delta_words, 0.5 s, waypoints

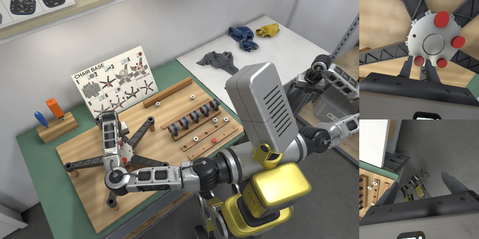R 576 866 748, 0 100 0, 96 0 -29, 110. L -298 1006 581, 0 100 0, -86 0 -50, 32. Base. Camera 1124, 0 81 58, 100 1 0

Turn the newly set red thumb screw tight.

R right 0 L up 1 ccw 12 close 1
